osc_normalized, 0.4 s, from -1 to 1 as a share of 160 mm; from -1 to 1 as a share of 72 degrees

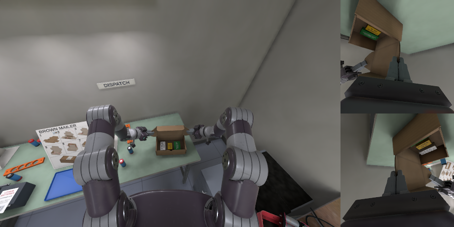R 553 -138 154, 48 62 -62, -81 58 -5, 6. L 538 143 155, 52 -59 -62, 76 65 3, 6. Base. Camera 26 1 847, 72 0 -69, 1 -100 0

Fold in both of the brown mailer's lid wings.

[-0.079, 0.074, -0.008, 0.014, 0.000, -0.293, 1.00, -0.065, -0.073, -0.008, -0.013, 0.003, 0.301, 0.99, 0.000, 0.000, 0.000]
